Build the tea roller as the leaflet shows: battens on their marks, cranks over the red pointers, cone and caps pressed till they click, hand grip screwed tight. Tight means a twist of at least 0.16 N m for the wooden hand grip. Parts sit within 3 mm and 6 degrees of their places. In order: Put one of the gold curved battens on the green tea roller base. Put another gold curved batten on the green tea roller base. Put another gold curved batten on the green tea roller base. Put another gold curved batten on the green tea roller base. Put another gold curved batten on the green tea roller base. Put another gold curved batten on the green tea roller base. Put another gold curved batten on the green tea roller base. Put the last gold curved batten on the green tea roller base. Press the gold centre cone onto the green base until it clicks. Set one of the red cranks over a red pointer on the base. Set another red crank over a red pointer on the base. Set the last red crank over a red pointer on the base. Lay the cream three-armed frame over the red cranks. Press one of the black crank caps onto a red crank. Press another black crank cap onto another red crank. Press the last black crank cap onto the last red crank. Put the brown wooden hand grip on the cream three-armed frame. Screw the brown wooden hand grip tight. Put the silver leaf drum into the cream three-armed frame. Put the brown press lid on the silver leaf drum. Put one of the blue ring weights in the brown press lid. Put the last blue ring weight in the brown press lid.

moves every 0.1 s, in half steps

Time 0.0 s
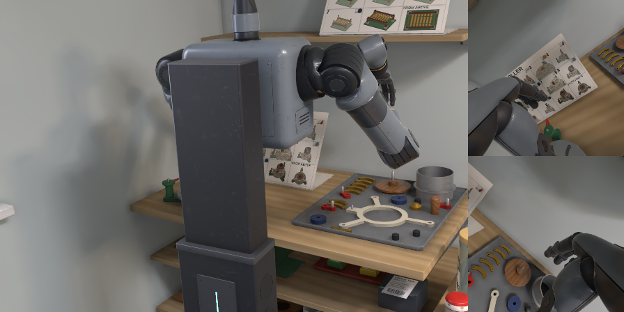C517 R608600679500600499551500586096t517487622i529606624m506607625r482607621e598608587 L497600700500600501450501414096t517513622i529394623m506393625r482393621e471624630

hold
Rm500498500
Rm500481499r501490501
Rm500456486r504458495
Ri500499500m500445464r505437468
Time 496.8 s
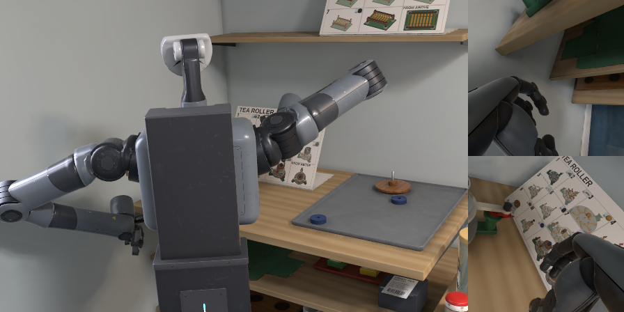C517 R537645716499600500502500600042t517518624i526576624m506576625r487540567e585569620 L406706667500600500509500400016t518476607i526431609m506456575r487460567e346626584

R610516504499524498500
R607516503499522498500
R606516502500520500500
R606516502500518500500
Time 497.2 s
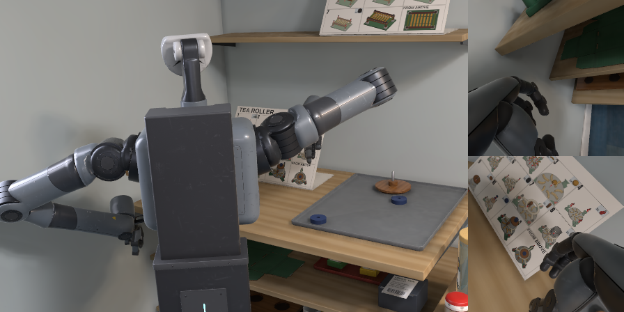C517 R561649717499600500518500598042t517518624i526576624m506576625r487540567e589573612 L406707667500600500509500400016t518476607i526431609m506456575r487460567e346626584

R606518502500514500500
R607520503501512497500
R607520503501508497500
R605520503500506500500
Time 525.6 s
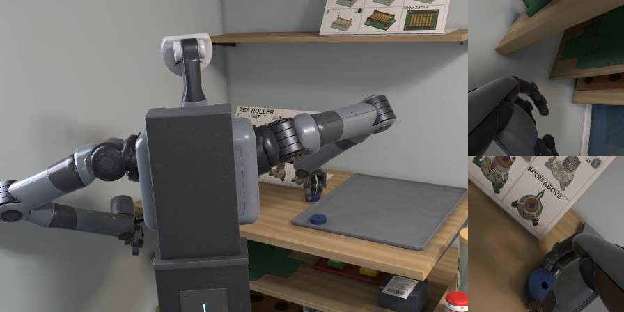C517 R559681710500600500550500586044t517517623i526577624m506577624r487540564e591593620 L406707667500600500509500400016t518476607i526431609m506456575r487460567e346626584

R496464505502500499500t501518497i499490499m500490498r500500497
R491456505r500500497
R493468504t502518497r500500497
Rr500500497
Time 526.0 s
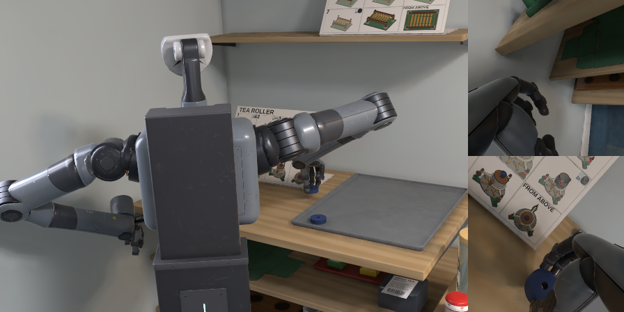C517 R558674711500600501551499586043t516517623i526576625m506577624r487540561e591590618 L406707667500600500509500400016t518476607i526431609m506456575r487460567e346626584

R500498500
Rr500501498
R499496498
R494486501
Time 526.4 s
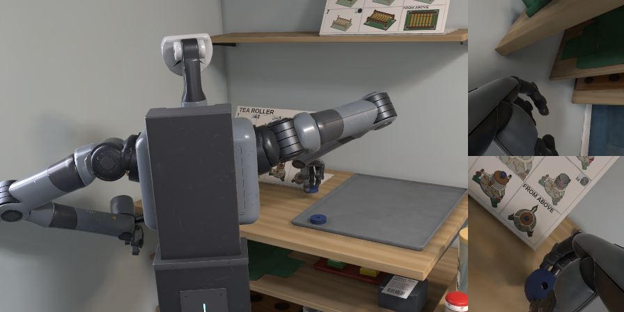C517 R558674711500600500550500586043t516517623i526576625m506577624r487541558e592590618 L406707667500600500509500400016t518476607i526431609m506456575r487460567e346626584

R486472503498500501500r500501499
R471458506
R455448509e488482520
R438442514r500501499
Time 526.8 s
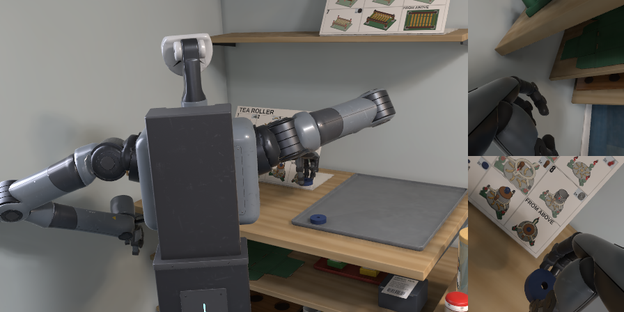C517 R552666713499600500551501586043t516517623i526576625m506577624r487542557e590588620 L406707667500600500509500400016t518476607i526431609m506456575r487460567e346626584

R425438516
R419438517499500498500
R417440518
R414444517e463484550
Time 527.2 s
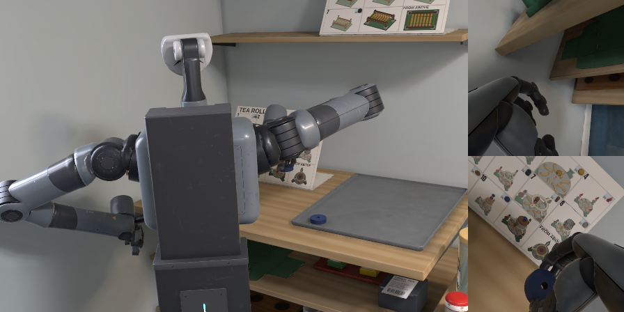C517 R534653716500600500551500586043t516517624i526576625m506577624r486543557e585585630 L406707667500600500509500400016t518476607i526431609m506456575r487460567e346626584

R413444518
R413446518
R411448519
R411450519
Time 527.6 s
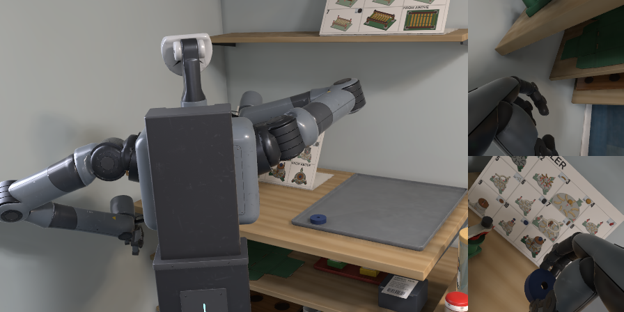C517 R515641720500600499551501586043t516517624i526576625m506577624r486543557e574583641 L406707667500600500509500400016t518476607i526431609m506456575r487460567e346626584

R411450519e437482548
R408452518e432482546
R406454519502500499500e426486545
R406458519e422486540
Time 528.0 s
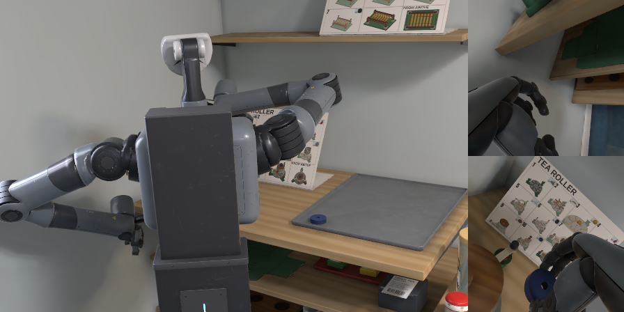C517 R494631724500600499551501586043t516517624i526576625m506577624r486543557e559579652 L406707667500600500509500400016t518476607i526431609m506456575r487460567e346626584

R409462520e418484533
R417472518
R427482515
R448498509
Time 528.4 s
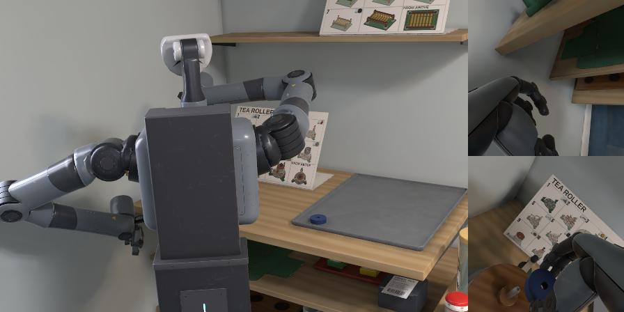C517 R476625728500600499551501586043t516517624i526576625m506577624r486543557e542578658 L406707667500600500509500400016t518476607i526431609m506456575r487460567e346626584

R469508505
R487508502
R498502501
hold
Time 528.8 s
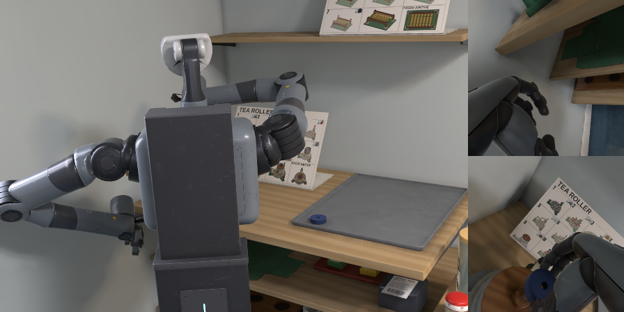C517 R472626729500600500551500586043t516517624i526576625m506577624r486543557e538579659 L406707667500600500509500400016t518476607i526431609m506456575r487460567e346626584

hold
R495500498t503519497
R491504496
R494506496
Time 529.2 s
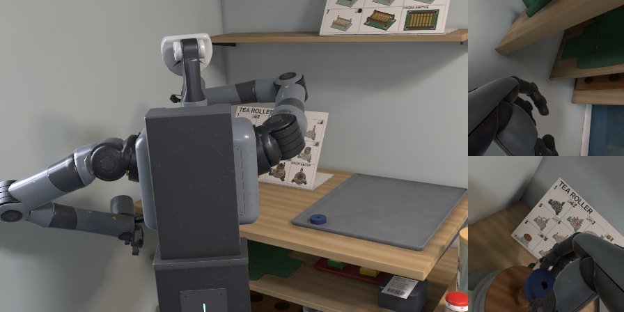C517 R470627728500600500551500586043t517517624i526576625m506577624r486543557e538579659 L406707667500600500509500400016t518476607i526431609m506456575r487460567e346626584

R499508498
R502514499
R502518499
R500518500
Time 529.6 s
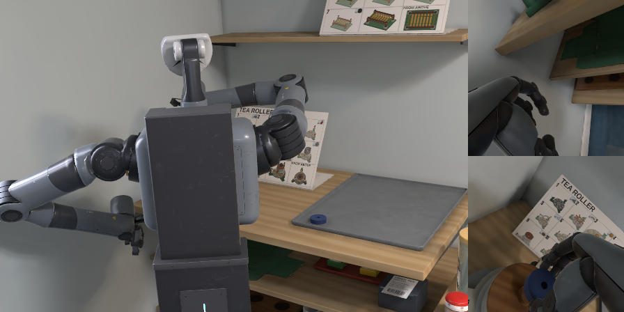C517 R471631728500600500551500586043t518517624i526576625m506577624r486543557e538580660 L406707667500600500509500400016t518476607i526431609m506456575r487460567e346626584

R499516498
R499516498
R500516500
R502516499
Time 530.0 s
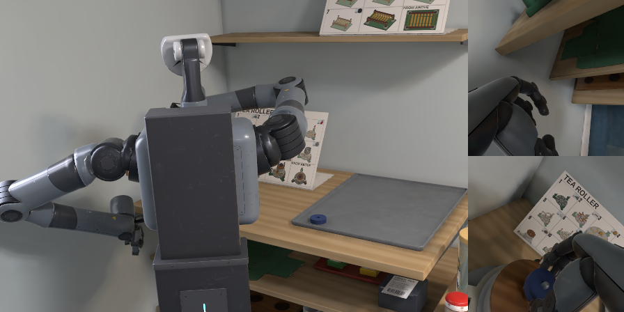C517 R470635728500600500551500586043t518517624i526576625m506577624r486543557e538582660 L406707667500600500509500400016t518476607i526431609m506456575r487460567e346626584

R502516499
R500516500e500500500
R500514500
R499508498
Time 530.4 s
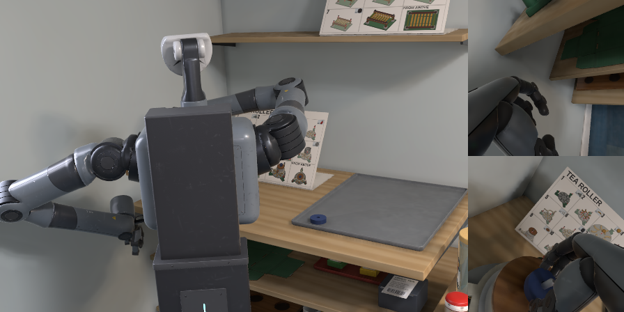C517 R470638728500600500551500586043t518517624i526576625m506577624r486543557e538583660 L406707667500600500509500400016t518476607i526431609m506456575r487460567e346626584

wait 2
R500502500
Rt501518496
R498500501
R496498500
R494498501
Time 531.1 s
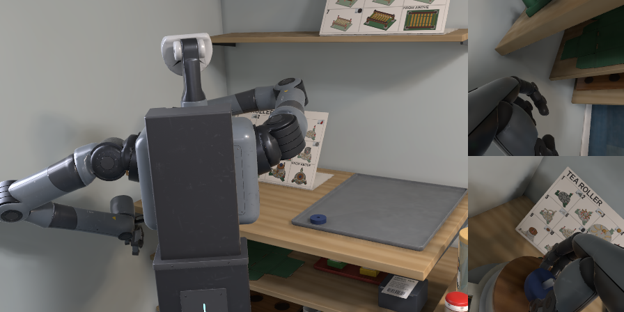C517 R470638728500600500551500586043t517517623i526576625m506577624r486543557e537583660 L406707667500600500509500400016t518476607i526431609m506456575r487460567e346626584

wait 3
R498500501t501509499i500495499m500495499
Rt500499500i500499500m500499500
Ri500501500m500501500
Rt500499500i500502500m500502500
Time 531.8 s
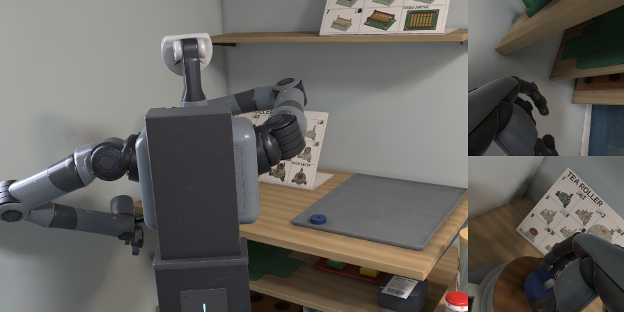C517 R470638728500600500551500586046t516515623i526577625m506578625r486543557e537583660 L406707667500600500509500400016t518476607i526431609m506456575r487460567e346626584

Rt500499500i500503500m500502500
Rt500498500i500503500m500503500
Rt500492500i501508500m500508500r500499504
Rt500491500i501509500m500509500r500498506
Rm500506500r500498507
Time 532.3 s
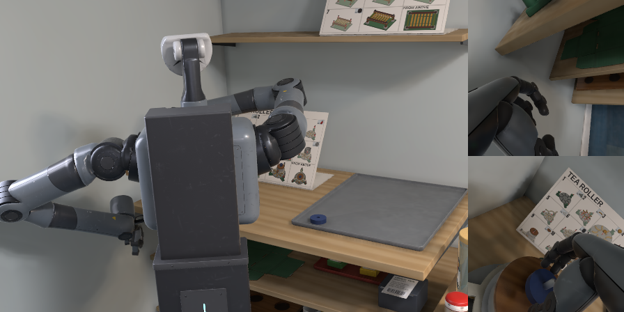C517 R469638728500600500551500586060t516509624i527585625m506586625r487541560e537583661 L406707667500600500509500400016t518476607i526431609m506456575r487460567e346626584

Rr500499505
Rr500500504
hold
R500490500r500500502
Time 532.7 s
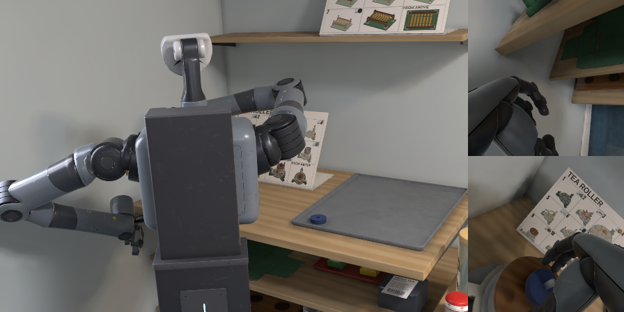C517 R469638728500600500551500586066t516505623i527588625m506588625r487541566e537583661 L406707667500600500509500400016t518476607i526431609m506456575r487460567e346626584

R500476500
R504460495500498500500
R514448488500496500500
R534456474500484500500
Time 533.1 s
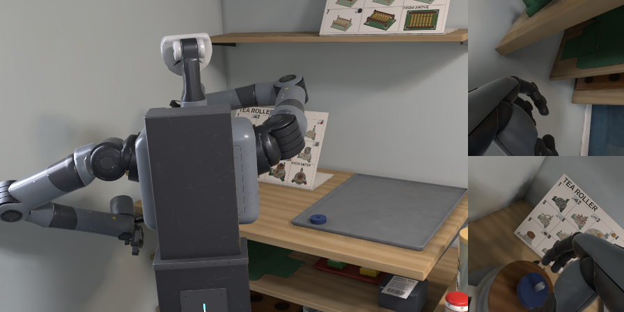C517 R470630727500600500549500587066t516505623i527588625m506588625r487540567e539580659 L406707667500600500509500400016t518476607i526431609m506456575r487460567e346626584

R561484453500466500500e599484465
R579510439500452500500e627492446
R585522434500444500500
R583528433498442501500
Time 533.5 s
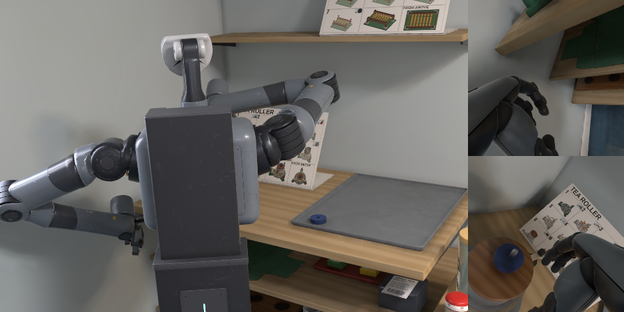C517 R486630716500600501519499598066t516505623i527588625m506588625r487540567e564579649 L406706667500600500509500400016t518476607i526431609m506456575r487460567e346626584

R576532434498442501500
R574534435498442501500
R577536436498442501500
R578536438499442503500
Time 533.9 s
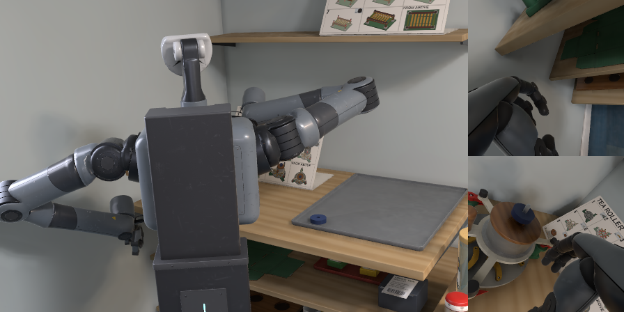C517 R503637702501600501475499597066t516505623i527588625m506588625r487540567e585581627 L406707667500600500509500400016t518476607i526431609m506456575r487460567e346626584

R577538440499442503500
R577540440498442501500
R577542440498442501500
R576542443498444501500
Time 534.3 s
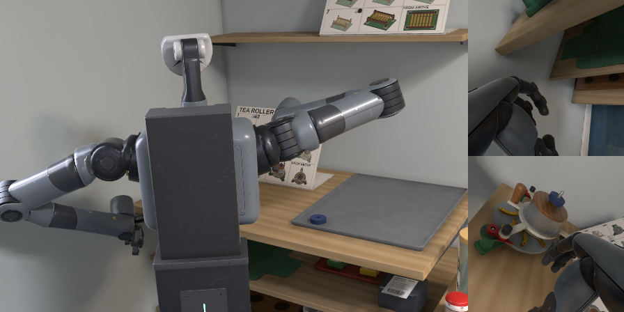C517 R520646688501600501436500576066t516505623i527588625m506588625r487540567e594579603 L406707667500600500509500400016t518476607i526431609m506456575r487460567e346626584

R575542444498446501500
R573542445498446501500
R575546444498444501500
R574550442498444501500
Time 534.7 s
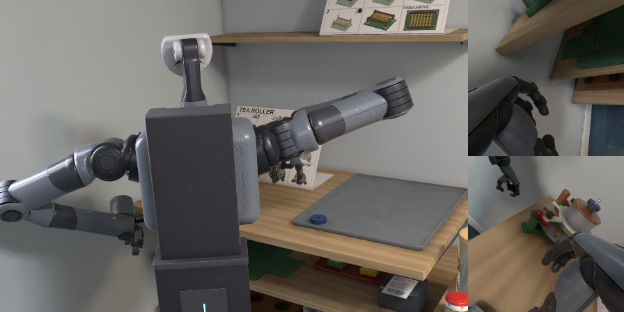C517 R537656676501600501410500544066t516505623i527588625m506588625r487540567e594577592 L406707667500600500509500400016t518476607i526431609m506456575r487460567e346626584

R571550446498446501500
R568552449498450501500
R559552456498458501500
R545548466498470501500
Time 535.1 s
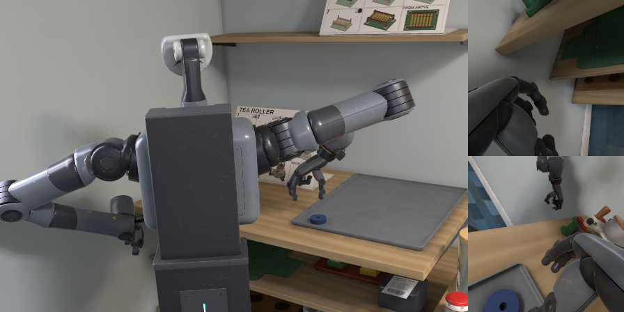C517 R551667665500600501400500508066t516505623i527588625m506588625r487540567e595577591 L406707667500600500509500400016t518476607i526431609m506456575r487460567e346626584

R529540478499482498500
R516528487499492498500
R504512495
hold
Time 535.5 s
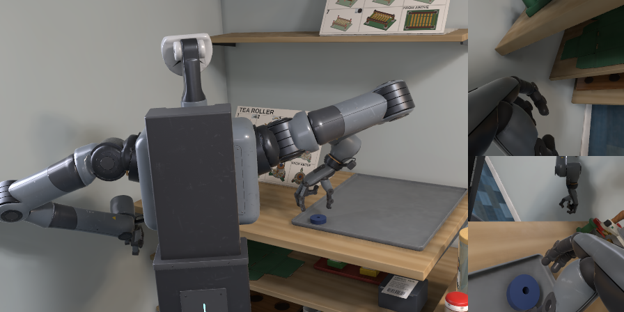C517 R555673662500600501400500500066t516505623i527588625m506588625r487540567e595578592 L406707667500600500509500400016t518476607i526431609m506456575r487460567e346626584

hold
R505508493
R509516486
R508522485
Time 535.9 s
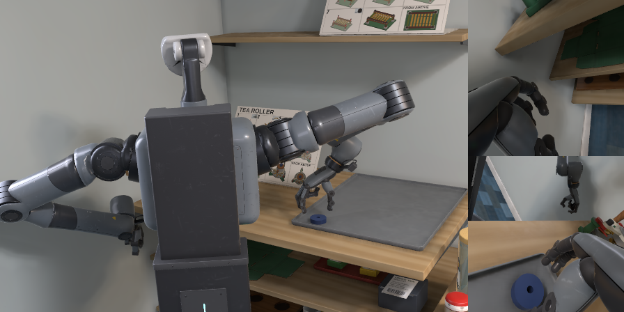C517 R556675660500600500400500500066t516505623i527588625m506588625r487540567e595578592 L406707667500600500509500400016t518476607i526431609m506456575r487460567e346626584

R505526488498502501500
R502526495
R500524500
R501520502
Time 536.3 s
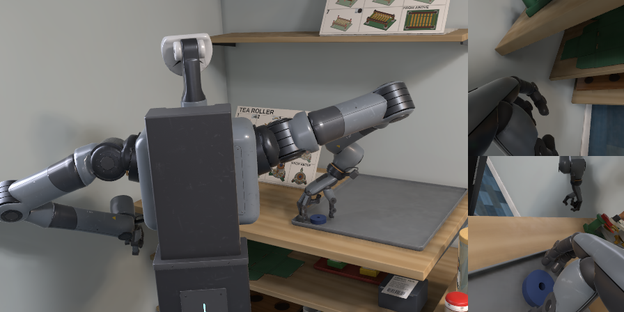C517 R557680659500600500400500501066t516505623i527588625m506588625r487540567e595580593 L406707667500600500509500400016t518476607i526431609m506456575r487460567e346626584

R500514500
hold
R501504497
Rt501501500m500501500
hold
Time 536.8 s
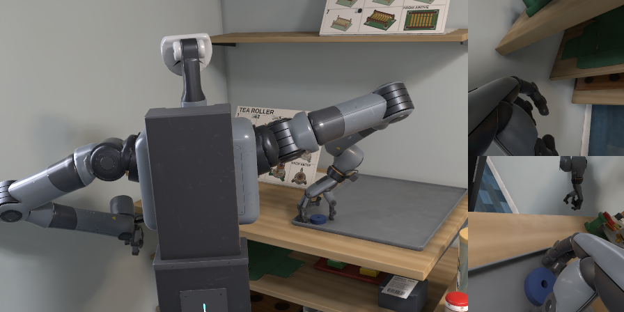C517 R557682659500600500400500501066t516505623i527588625m506588624r487540567e595580594 L406707667500600500509500400016t518476607i526431609m506456575r487460567e346626584

Rt501504500i500498500m500497500
R502502499t501506500i500495500m500495500
R500500500
R500498500t500506500i500495500m500495500
Rt500506500i500495500m500495500
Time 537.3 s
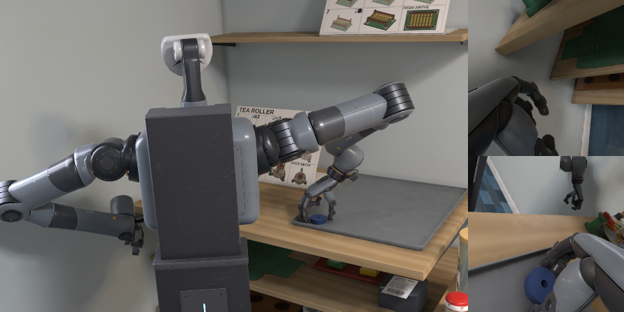C517 R557682659500600500400500501056t517511623i527582625m506583624r487540567e595580594 L406707667500600500509500400016t518476607i526431609m506456575r487460567e346626584

Rt500505500i500495500m500495500
R499500498t500504500i500495500m500495500
Rt500504500i500495500m500495500
Rt500504500i500495500m500495500
Rt500504500i500499500m500500501
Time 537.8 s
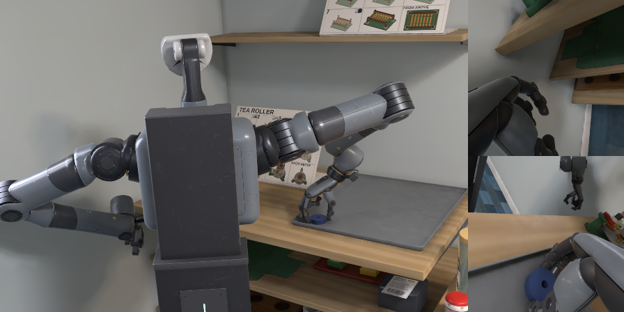C517 R556682659500600500400500501045t517515623i526576625m506577625r487540567e595580594 L406707667500600500509500400016t518476607i526431609m506456575r487460567e346626584

Ri500498500m500499500
Rt501511499i500495499m500495499r500500497
R500492500t501517497i499491498m500492497
R501480502t502518497i499490498m500491497r500500497
R496462506t502519496i499489498m500490497r500500497
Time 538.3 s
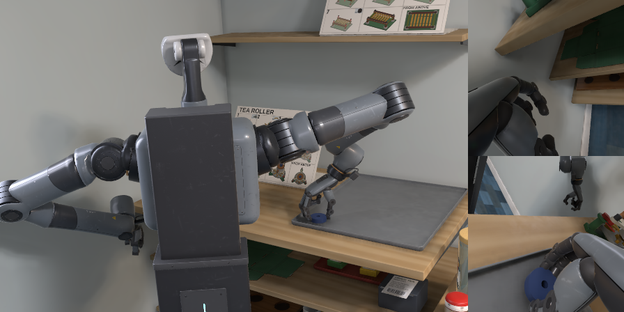C517 R557680659500600500400500501042t517517623i526576624m506576624r487540564e595579593 L406707667500600500509500400016t518476607i526431609m506456575r487460567e346626584

R492452511t502518497m500491498r500500497
R495466507r500500497
Rr500500497
R500498500
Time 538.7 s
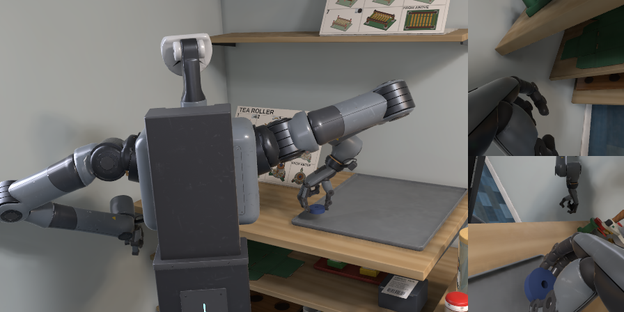C517 R556673660500600500400500501042t517517623i526575624m506575624r487541560e595578591 L406707667500600500509500400016t518476607i526431609m506456575r487460567e346626584

Rr500501497
R498496501
R493486504
R487474509502498499500r500501499
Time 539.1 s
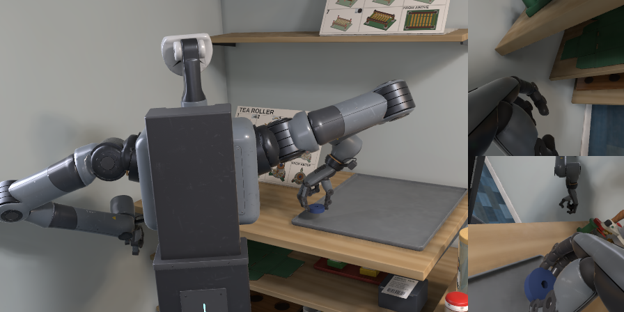C517 R555672660500600500400500501042t517517623i526575624m506575624r487541557e595578591 L406707667500600500509500400016t518476607i526431609m506456575r487460567e346626584

R476462519
R464454530
R449450540
R437446548
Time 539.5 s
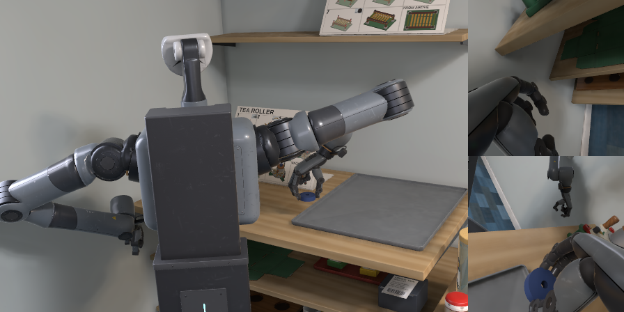C517 R547663667500600500400500500042t517517623i526575624m506575624r486542557e595578594 L406707667500600500509500400016t518476607i526431609m506456575r487460567e346626585

R433446553
R432448555e492498558
R432450555500500500500e487494563
R432450555e484496565
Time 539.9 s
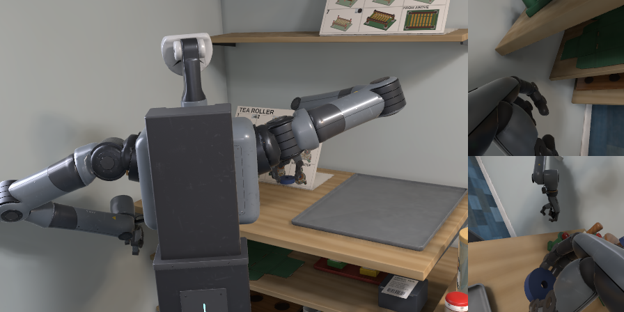C517 R532651679500600500400500500042t517517623i526575624m506575624r486542557e593578606 L406707667500600500509500400016t518476607i526431609m506456575r487460567e346626584

R429454554e478496567
R427454555
R428454557
R428456557
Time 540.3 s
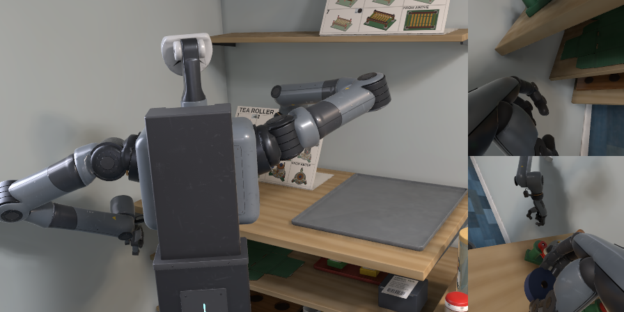C517 R516641691500600500400500500042t517517623i526575624m506575624r486542557e587577621 L406707667500600500509500400016t518476607i526431609m506456575r487460567e346626584

R428458557
R428458557
R426460558
R425460559e440490562
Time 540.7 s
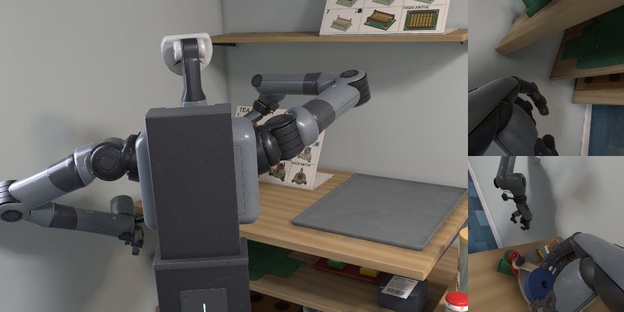C517 R500632704500600500400500500042t517517623i526575624m506575624r486542557e577577636 L406707667500600500509500400016t518476607i526431609m506456575r487460567e346626584

R425462559e433490561
R425464559e428492557
R425468559502500499500
R427470560
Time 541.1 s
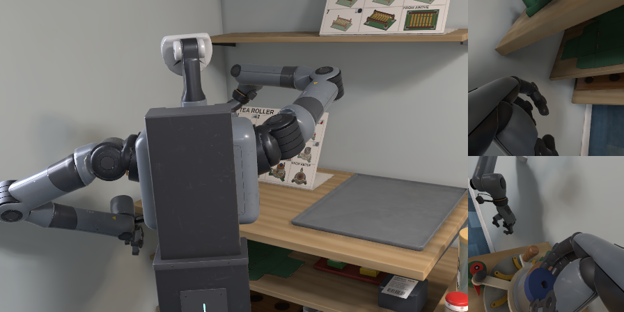C517 R483624717500600500400500500042t517517623i526575624m506575624r486542557e561575649 L406707667500600500509500400016t518476607i526431609m506456575r487460567e346626584

R435478553
R442488545
R460502532
R476510519
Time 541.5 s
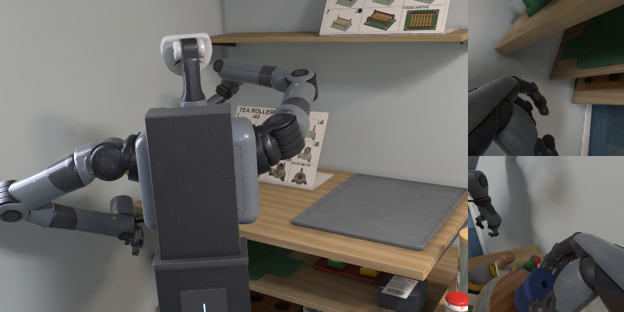C517 R470622726501600499400501500042t517517623i526575624m506575624r486542557e545577657 L406707667500600500509500400016t518476607i526431609m506456575r487460567e346626584

R491508509
hold
hold
hold
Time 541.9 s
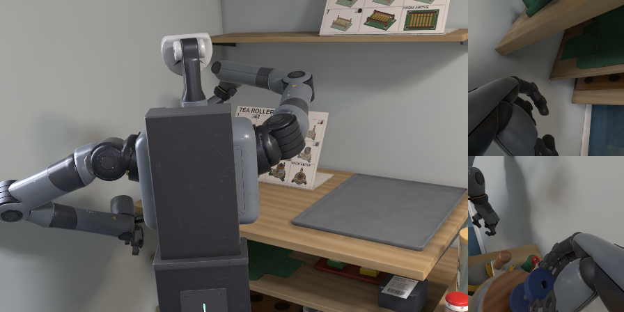C517 R469623728500600500400500500042t517517623i526575624m506575624r486542557e543578658 L406707667500600500509500400016t518476607i526431609m506456575r487460567e346626584

R503500501
R505504502e501494497
R505508502
R502508499
